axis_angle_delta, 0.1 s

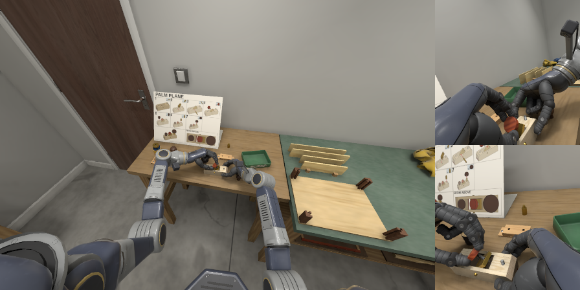R 565 21 22, 7 72 -69, 100 -8 1, 32, tips 16 25 124, 24 72 126, 7 73 125, -10 43 56, -22 41 51. L 570 77 59, -4 -71 -70, -61 57 -55, 19, tips 15 -30 124, 23 -64 125, 7 -65 125, -10 -41 57, -22 -41 51. Base. Head 6 43. Camera 116 9 625, 73 8 -68, 11 -99 0

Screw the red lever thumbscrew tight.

right position: -0.1 0.0 -0.2; rotation: -0.26 0.75 0.61 0.2; gripper: 1.7; thumb: 0.2 3.3 -1.3; index: -0.2 -1.7 -0.4; middle: 0.0 -1.4 -0.5; ring: 0.0 0.0 0.0; little: 0.1 0.0 0.1
left position: 0.0 0.0 0.0; rotation: 0.42 0.80 0.43 0.1; gripper: 0.5; thumb: 0.0 -0.3 0.0; index: 0.0 0.1 0.0; middle: 0.0 0.1 0.0; ring: -0.1 -0.1 -0.1; little: 0.0 0.0 0.0
base: 0.0 0.0 0.0
head: -0.1 0.0
